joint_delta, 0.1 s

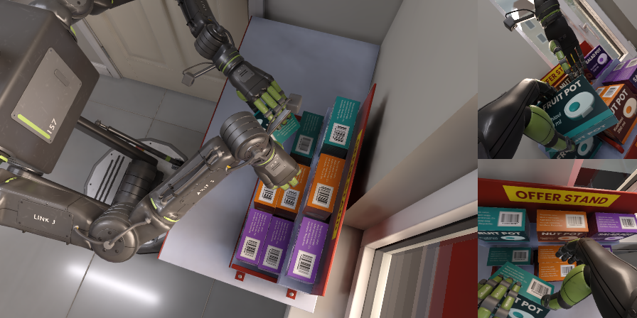R joints 81 1 -57 62 54 -97 85, 588 54 248, -22 44 -87, 82 -40 -41, 76, tips 15 1 124, 21 92 126, 4 92 125, -13 93 122, -28 94 107. L joints 38 58 -47 121 22 -31 41, 535 155 213, 59 -28 -76, -63 43 -65, 90, tips 15 5 124, 21 -100 125, 4 -100 126, -12 -100 122, -27 -96 107. Torso joints 430. Base. Camera 634 -223 1030, -15 30 -94, 95 31 -6

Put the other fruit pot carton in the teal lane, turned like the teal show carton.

R497477531437543485506501t500500500i500500500m500500500r500500500l500501500 L479473496491433528519486t500484502i499509502m500503500r500503501l500500500 B500500500
